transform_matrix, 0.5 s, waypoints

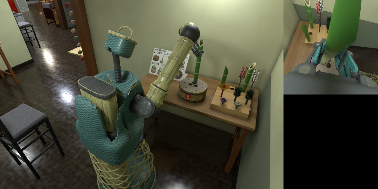R 812 -222 371, -3 -74 -67, -100 5 -1, 36. Base. Camera -629 -738 1020, 62 51 -59, 61 -79 -3
matrix: -0.035 -0.999 -0.030 0.812 -0.666 0.046 -0.744 -0.222 0.745 -0.006 -0.667 0.371; gripper: 0.036
base: 0.000 0.000 0.000

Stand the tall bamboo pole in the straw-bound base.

matrix: -0.035 -0.999 -0.030 0.811 -0.665 0.045 -0.745 -0.217 0.746 -0.006 -0.666 0.360; gripper: 0.026
